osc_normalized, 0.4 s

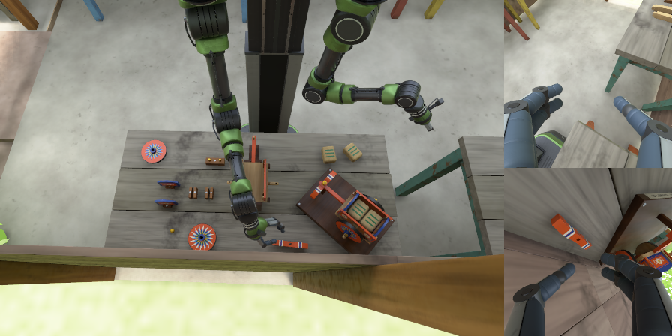R 656 18 128, 10 70 -71, -83 46 33, 36, tips 0 -27 145, 12 26 147, -12 26 147. L 172 624 234, -36 55 -76, 90 41 -12, 73, tips 0 46 145, 12 -45 146, -12 -44 146. Base. Camera 811 -57 1302, -35 -2 -94, -2 100 -2

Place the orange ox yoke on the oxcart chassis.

[0.081, 0.051, -0.285, -0.437, -0.231, 0.477, 0.43, 0.000, 0.000, 0.000, 0.000, 0.000, 0.000, 0.000, 0.000, 0.000, 0.000, 0.000, 0.000, 0.000, 0.000, 0.000, -0.17, 0.000, 0.000, 0.000, 0.000, 0.000, 0.000, 0.000, 0.000, 0.000, 0.000, 0.000, 0.000]
